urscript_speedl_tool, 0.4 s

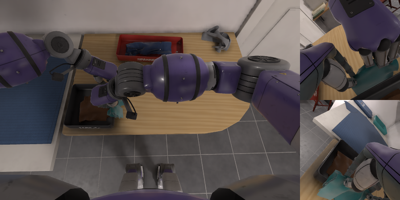R -149 499 201, 0 99 15, -100 0 0, 0, tips 15 37 124, 19 52 125, 6 45 63, -10 43 56. L -149 499 278, 0 100 -4, -100 0 0, 0, tips 16 -37 124, 19 -52 125, 7 -45 63, -10 -43 56. Base. Head 0 66. Camera 639, 0 91 41, 100 0 0

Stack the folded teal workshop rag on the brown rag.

speedl(in_tool([-0.001, 0.028, 0.010, 0.00, 0.00, 0.00]), a=5) # right
rq_move(255) # right
set_thumb([0.000, 0.000, 0.000]) # right
set_index([0.000, 0.000, 0.000]) # right
set_middle([0.000, 0.000, 0.000]) # right
set_ring([0.000, 0.000, 0.000]) # right
speedl(in_tool([-0.002, 0.028, 0.011, 0.00, 0.00, 0.00]), a=5) # left
rq_move(255) # left
set_thumb([0.000, 0.000, 0.000]) # left
set_index([0.000, 0.000, 0.000]) # left
set_middle([0.000, 0.000, 0.000]) # left
set_ring([0.000, 0.000, 0.000]) # left
set_base([0.000, 0.000, 0.000])
set_head([0.00, 0.00])
